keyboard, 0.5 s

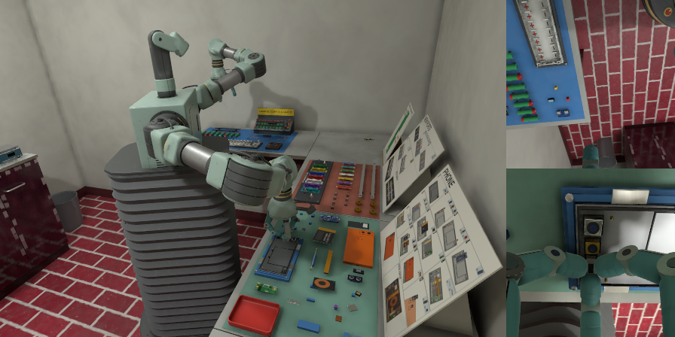R 59 626 823, 0 100 0, -76 0 -65, 8, tips 0 -12 133, 11 6 133, -10 6 133. L -191 327 1656, 0 100 0, 4 0 -100, 142, tips 0 82 147, 71 -41 147, -71 -41 147. Base. Camera 1450, -3 42 91, 100 6 0

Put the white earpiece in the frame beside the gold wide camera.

R> d1 f2 i1 j1 x4
